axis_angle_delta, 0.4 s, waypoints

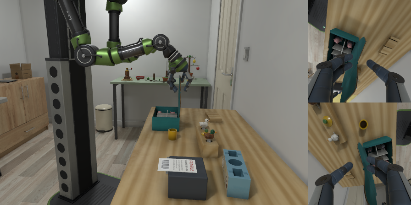R 584 9 234, 6 22 -97, -99 -12 -8, 32, tips 0 -25 146, 12 24 146, -12 24 147. L 485 251 241, 21 -17 -96, 77 63 6, 32, tips 0 25 145, 12 -24 147, -12 -24 147. Base. Camera 923 -987 423, -42 87 -24, 90 44 1

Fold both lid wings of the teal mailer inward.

right position: 0.0 0.0 0.0; rotation: 0.25 -0.97 -0.03 0.4; gripper: 3.1; thumb: 0.0 0.0 0.0; index: 0.0 0.0 0.0; middle: 0.0 -0.1 0.0
left position: 0.8 0.6 -0.8; rotation: 0.48 0.11 -0.87 7.3; gripper: 3.2; thumb: 0.0 0.0 0.1; index: 0.0 0.0 0.0; middle: 0.0 0.1 0.1
base: 0.0 0.0 0.0
